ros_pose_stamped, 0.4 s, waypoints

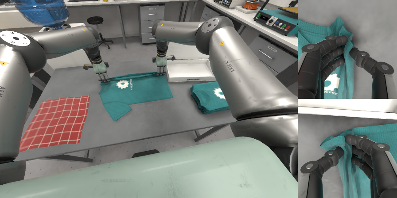R 702 -198 808, 0 -1 -100, -100 0 0, 11, tips 0 -14 144, 23 5 145, 0 15 147, -23 11 146. L 700 200 809, 0 0 -100, 100 0 0, 10, tips 0 13 143, 23 -8 145, 0 -15 147, -23 -10 146. Base. Head -10 55. Camera 127 -12 1317, 56 -10 -82, -17 -98 0
right_pose: {position: {x: 0.7018, y: -0.1982, z: 0.8079}, orientation: {x: 0.707, y: -0.707, z: 0.005, w: 0.004}}
right_gripper: {position: 0.0113}
right_thumb: {thumb_x: 0.0000, thumb_y: -0.0144, thumb_z: 0.1435}
right_index: {index_x: 0.0230, index_y: 0.0054, index_z: 0.1452}
right_middle: {middle_x: 0.0000, middle_y: 0.0147, middle_z: 0.1469}
right_ring: {ring_x: -0.0230, ring_y: 0.0111, ring_z: 0.1461}
left_pose: {position: {x: 0.7002, y: 0.2003, z: 0.8090}, orientation: {x: 0.709, y: 0.705, z: 0.001, w: 0.000}}
left_gripper: {position: 0.0101}
left_thumb: {thumb_x: 0.0000, thumb_y: 0.0128, thumb_z: 0.1427}
left_index: {index_x: 0.0230, index_y: -0.0084, index_z: 0.1446}
left_middle: {middle_x: 0.0000, middle_y: -0.0150, middle_z: 0.1466}
left_ring: {ring_x: -0.0230, ring_y: -0.0102, ring_z: 0.1457}
base: {forward: 0.0000, left: 0.0000, turn_left: 0.000}
head: {pan: -0.174, tilt: 0.961}

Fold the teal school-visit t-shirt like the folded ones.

right_pose: {position: {x: 0.7137, y: -0.1970, z: 0.8091}, orientation: {x: 0.707, y: -0.707, z: 0.006, w: 0.003}}
right_gripper: {position: 0.0475}
right_thumb: {thumb_x: 0.0000, thumb_y: -0.0335, thumb_z: 0.1447}
right_index: {index_x: 0.0230, index_y: 0.0316, index_z: 0.1467}
right_middle: {middle_x: 0.0000, middle_y: 0.0322, middle_z: 0.1466}
right_ring: {ring_x: -0.0230, ring_y: 0.0325, ring_z: 0.1465}
left_pose: {position: {x: 0.7118, y: 0.1999, z: 0.8100}, orientation: {x: 0.709, y: 0.705, z: 0.001, w: 0.000}}
left_gripper: {position: 0.0484}
left_thumb: {thumb_x: 0.0000, thumb_y: 0.0344, thumb_z: 0.1445}
left_index: {index_x: 0.0230, index_y: -0.0321, index_z: 0.1466}
left_middle: {middle_x: 0.0000, middle_y: -0.0319, middle_z: 0.1467}
left_ring: {ring_x: -0.0230, ring_y: -0.0325, ring_z: 0.1460}
base: {forward: 0.0000, left: 0.0001, turn_left: 0.000}
